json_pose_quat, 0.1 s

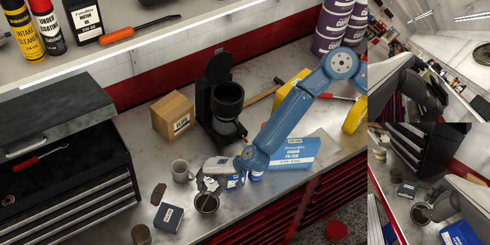R 808 -664 158, 26 10 -96, 51 -86 6, 23, tips 21 44 176, 33 89 178, 9 89 178, -14 57 94, -30 55 85. L 743 88 680, 8 -100 6, -95 -9 -28, 136, tips 21 15 175, 30 -148 177, 6 -149 178, -18 -150 173, -40 -147 146. Camera 1228 -21 1530, -28 -57 -77, -88 48 -3
{"right": {"position": [0.808, -0.664, 0.158], "rotation": [0.010, -0.953, -0.269, -0.141], "gripper": 0.023, "thumb": [0.021, 0.044, 0.176], "index": [0.033, 0.089, 0.178], "middle": [0.009, 0.089, 0.178], "ring": [-0.014, 0.057, 0.094], "little": [-0.030, 0.055, 0.085]}, "left": {"position": [0.743, 0.088, 0.680], "rotation": [0.411, 0.432, -0.533, 0.600], "gripper": 0.136, "thumb": [0.021, 0.015, 0.175], "index": [0.030, -0.148, 0.177], "middle": [0.006, -0.149, 0.178], "ring": [-0.018, -0.150, 0.173], "little": [-0.040, -0.147, 0.146]}}

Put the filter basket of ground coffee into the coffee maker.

{"right": {"position": [0.809, -0.667, 0.147], "gripper": 0.024, "middle": [0.008, 0.089, 0.178], "little": [-0.030, 0.056, 0.085]}, "left": {"position": [0.743, 0.089, 0.680], "rotation": [0.411, 0.432, -0.532, 0.601]}}
